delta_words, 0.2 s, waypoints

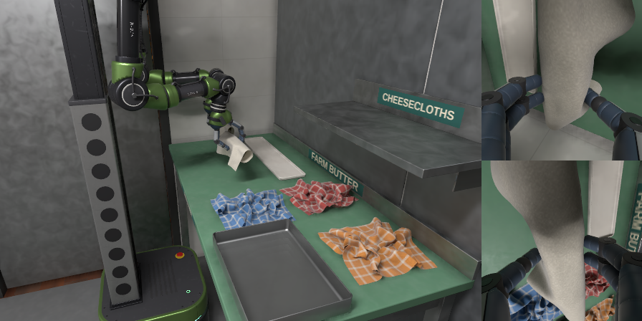R -33 436 1224, 43 89 14, 85 -45 28, 49, tips 0 -33 145, 12 33 147, -12 34 147. L -92 456 1532, 36 92 17, -88 40 -27, 44, tips 0 31 145, 12 -32 147, -12 -28 147. Base. Camera 1393, 0 39 92, 100 1 0

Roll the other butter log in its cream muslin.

R up 1 tipaway 0 close 15t500514497i500489498m500488498 L right 5 down 20 away 1 tipaway 1 tipleft 4 close 25t500486497i500513498m500509498 B500500500
